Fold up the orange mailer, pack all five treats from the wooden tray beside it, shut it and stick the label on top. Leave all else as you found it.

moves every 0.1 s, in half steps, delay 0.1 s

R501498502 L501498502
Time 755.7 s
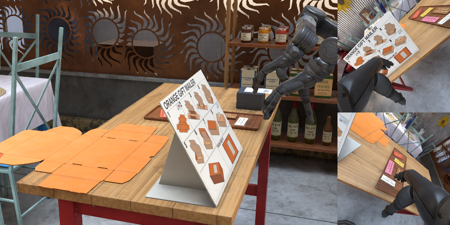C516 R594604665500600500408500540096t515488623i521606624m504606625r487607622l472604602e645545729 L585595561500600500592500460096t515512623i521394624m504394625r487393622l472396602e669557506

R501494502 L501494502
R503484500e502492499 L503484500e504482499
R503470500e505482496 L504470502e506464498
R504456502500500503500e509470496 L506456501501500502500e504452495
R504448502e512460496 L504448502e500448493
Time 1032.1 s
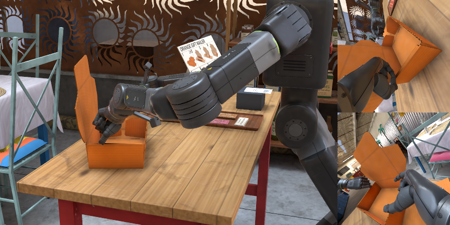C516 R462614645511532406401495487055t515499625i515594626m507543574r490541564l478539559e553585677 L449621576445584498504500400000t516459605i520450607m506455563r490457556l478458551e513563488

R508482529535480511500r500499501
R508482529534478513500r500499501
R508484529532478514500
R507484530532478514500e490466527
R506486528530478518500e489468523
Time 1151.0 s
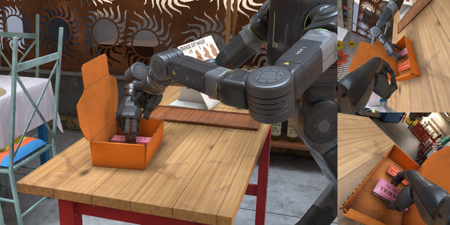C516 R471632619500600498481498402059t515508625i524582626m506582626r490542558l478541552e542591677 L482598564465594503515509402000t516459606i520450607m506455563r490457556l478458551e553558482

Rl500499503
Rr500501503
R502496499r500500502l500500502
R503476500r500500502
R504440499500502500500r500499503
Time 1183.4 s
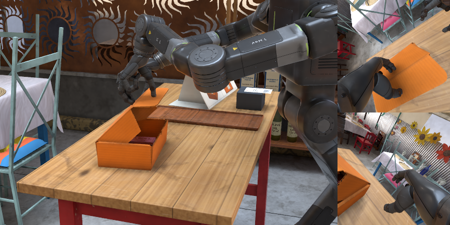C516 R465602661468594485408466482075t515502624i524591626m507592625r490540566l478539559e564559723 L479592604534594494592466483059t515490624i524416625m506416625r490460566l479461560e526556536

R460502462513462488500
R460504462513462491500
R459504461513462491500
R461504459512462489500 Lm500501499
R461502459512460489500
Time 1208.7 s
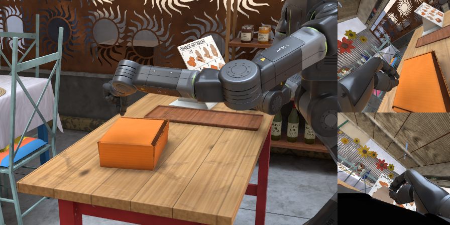C516 R593592720418548531456412517000t515540623i523551624m506551625r490543556l478542551e589609656 L464599592490593537529538412000t515461625i524449626m506449626r490460566l479461560e543563520

Lt500496499i499502499m500502499
R486486518505500506500e481498521 L495498496500504500500t501492497i499504499m500504498r500499498l500500498
R463468541510498517500e454490549 L487496489503508500500t501490496i498505498m499505497r500500497l501500497
R444452558513496525500e432478567 L480496483504510502500t501488496i498506498m499506497r500500497
R436446561513496528500e423466568 L477496482502512503500t501488496r500500497l501499497
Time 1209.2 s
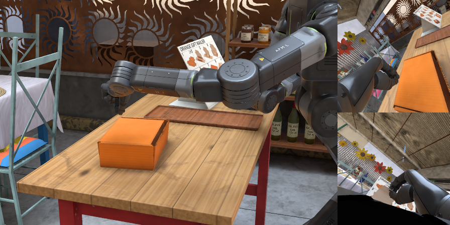C516 R586586726413538532464407511000t515540623i523551624m506551625r490543556l478542551e582607664 L462599590491592538525539412000t515458624i523450625m506450625r490460563l479461557e541562523

R434444558511498529500e422460556 L479496481502514503500t502487495i498506497m500506497r500500497
R432442552508498529500e439466532 L479494481505514504500t501491497i499505498m500504498r500500497l500500498
R430440546508496529500e447466516 L487496485r500500497l500500498
R428440540506496528500e455468503 L494496492501504502500t501490496m499505497r500499498l500500498
R424440535503496528500 Lt501491496r500499498l500499498
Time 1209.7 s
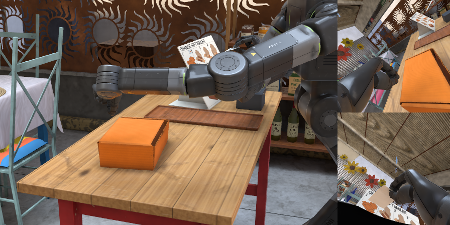C516 R568571739406513531487401503000t515540623i523551624m506551625r490543556l478542551e567598672 L458598586493591542517542411000t515457624i524450625m506450625r490460559l479460554e537559530

R422440529500496527500
R420440523499496526500e428434503 Lt501488495i498506497m499506497r499499499l500499499
R417442518496494522500e418414506 Lr499499499l500499499
R414444511495494521500e413394506 Lr500499499l500499499
R412444505494492519500e415380502 Lr500499498
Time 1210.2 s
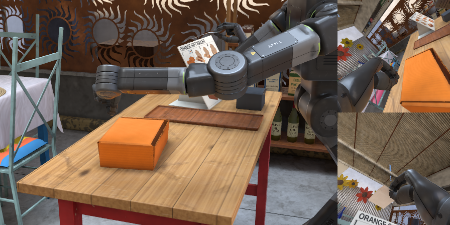C516 R547556745404494526508400505000t515540623i523551624m506551625r490543556l478542551e549581673 L458598586493591541517542411000t515457623i524451625m505451625r490458557l478459552e537559531

R412448497491492519500e424368498
R411448493492492516500e436364494 Lr500499499l500500499
R409452484489492513500e452368485
R409456477490490510500e463370480
R433466479492492506500e479404485
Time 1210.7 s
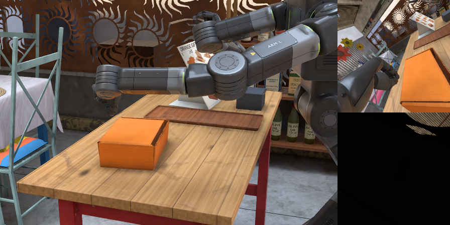C516 R524544742404483521520403514000t515540623i523551624m506551625r490543556l478542551e534548671 L458599586493591541517542411000t515457623i524451625m505451625r490457556l478458551e537559530

R466480487495496504500e493450493
hold
hold
Ri499496499m499494497
hold
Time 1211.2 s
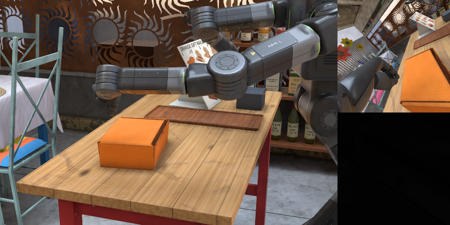C516 R520542741404482519521404516000t515540623i523551624m506551625r490543556l478542551e533542670 L458598586493591541517542411000t515457623i524451625m505451625r490457556l478458551e537559530

hold
R504498499 L504496499
hold
L504496499
hold
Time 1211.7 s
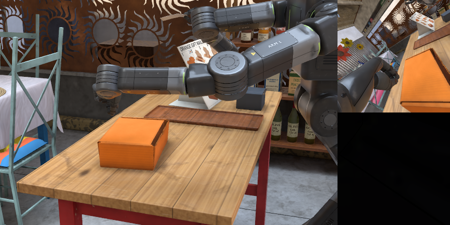C516 R520542741404482519521404516000t514540623i523551625m505550624r490543556l478542551e533542670 L458598586493591541517542411000t515457623i524451625m505451625r490457556l478458551e537559530

R503498500
L503498500
hold
Re506540478
Re514576458
Re524598451
Re531598458
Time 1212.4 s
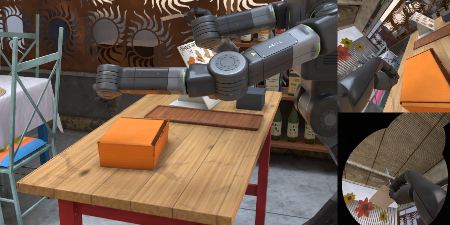C516 R520542741403482519521404516000t514540623i523551625m505550624r490543556l478542551e536554664 L458598586493591541517542411000t515457623i524451625m505451625r490457556l478458551e537559530

Re539598462
Re546594469
Re551592475
Re557592483
Re563590489
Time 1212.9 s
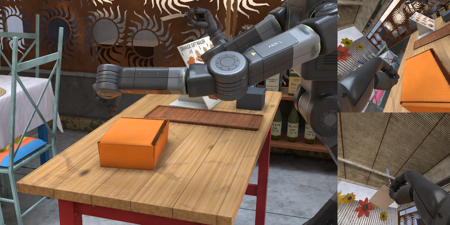C516 R520542741403482519521404516000t514540623i523551625m505550624r490543556l478542551e547577657 L458598586493591541517542411000t515457623i524451625m505451625r490457556l478458551e537559530

Rt500510497i499495498e568584495
Re574578503
Re577574511
Re582570517
Re584566523
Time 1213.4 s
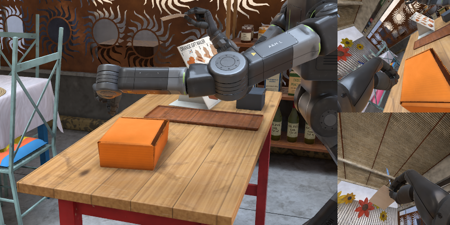C516 R520542741403482519521404516000t514540624i523551625m505551625r490543556l478542551e566597658 L458598586493591541517542411000t515457623i524451625m505451625r490457556l478458551e537559530

Re586558529
Re587550535
Re587544541
Re581534543
Re551520530
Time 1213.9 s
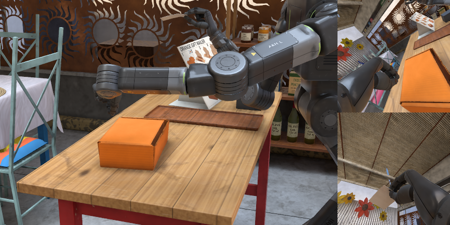C516 R520542741404482519521404516000t514540624i523551625m505551625r490543556l478542551e587609667 L458598586493591541517542411000t515457623i524451625m505451625r490457556l478458551e537559530

hold
hold
hold
hold
hold
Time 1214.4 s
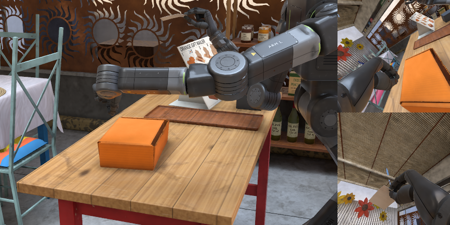C516 R520542741404482519521404516000t514540624i523551625m505551625r490543556l478542551e589610669 L458598586493591541517542411000t515457623i524451625m505451625r490457556l478458551e537559530

R502498499
R495498496
R484496492500498497500e505500506
R473494487502498496500e508502514
R464492481501498494500e510502517
R455492476500496493500e507502517
